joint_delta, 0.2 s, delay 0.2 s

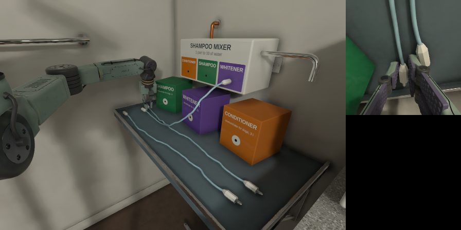R joints -51 94 91 64 -80 -85 -69, 875 261 23, 15 22 -97, -82 57 0, 17. Torso joints 611. Base. Camera 228 -376 382, 73 53 -43, 58 -82 -2

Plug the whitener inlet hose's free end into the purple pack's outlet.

R487516480534491481513483 B500500500
